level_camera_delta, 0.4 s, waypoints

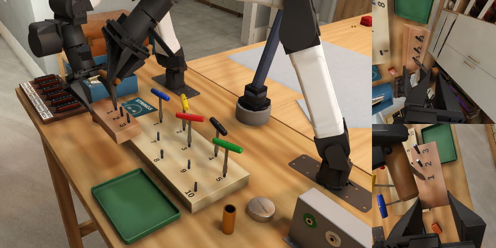R -188 405 701, 33 87 -36, -82 8 -56, 60. L -145 318 653, -64 73 -24, -53 -65 -55, 15. Camera 541, 1 55 84, 100 -1 0

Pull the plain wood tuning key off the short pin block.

R498502500500500500490 L498502499499500501489
